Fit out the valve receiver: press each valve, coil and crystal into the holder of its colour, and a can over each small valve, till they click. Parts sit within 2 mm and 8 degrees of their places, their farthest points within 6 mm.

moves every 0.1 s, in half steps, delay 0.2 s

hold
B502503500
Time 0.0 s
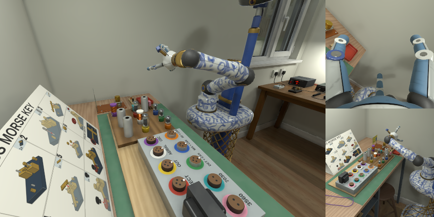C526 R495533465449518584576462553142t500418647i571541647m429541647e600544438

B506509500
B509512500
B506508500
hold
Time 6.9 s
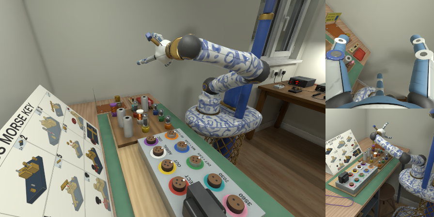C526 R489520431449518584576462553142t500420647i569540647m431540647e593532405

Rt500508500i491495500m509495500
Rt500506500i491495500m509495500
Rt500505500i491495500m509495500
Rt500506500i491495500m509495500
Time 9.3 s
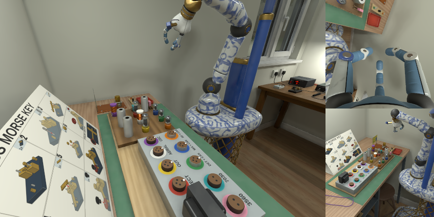C526 R508511450461580544481446582037t500472646i522514646m477513646e594488468

R494522430442508501500e490494542
R496518431445508499500e486496536
R499514437450510495500e485498531
R501510441456510493500e485498526
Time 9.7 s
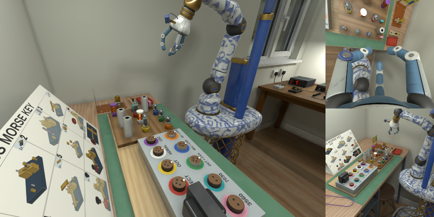C526 R506517434459591508487486598039t500472646i523514646m476514646e591487477

R503506446461510492500e485496522
R503504454466510490500e486498517
R503504463473508491500e488498514
R502502471481506494500e492500509
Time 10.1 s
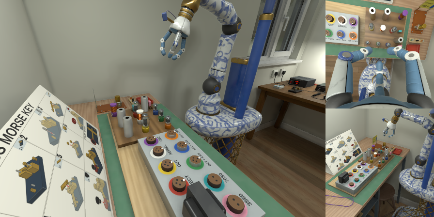C526 R507519421464591482495518598039t500472646i524514646m476514646e587486482

R502500480487504495500e494500506
R501500489492502498500
R501500498497502498500
hold
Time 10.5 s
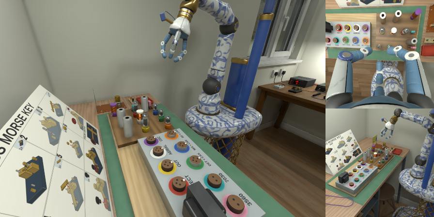C526 R507519415468590471501531595039t500472646i524514646m476514646e586486483

hold
hold
R484510505502500501500t500496500i504502500m497502500
R465522510502502504500
